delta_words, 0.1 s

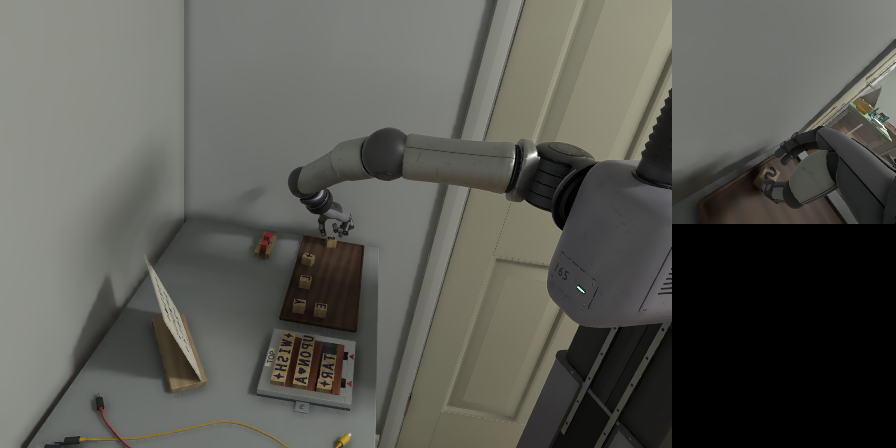R 82 652 1148, -2 97 24, 96 -5 27, 29, tips 13 18 104, 20 60 105, 5 60 105, -9 34 55. Base. Camera 1495, 7 48 88, 99 -14 0

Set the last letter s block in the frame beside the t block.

R down 13 near 1 ccw 2 close 1t500500500i500500500m500500500r500500500 B500500500
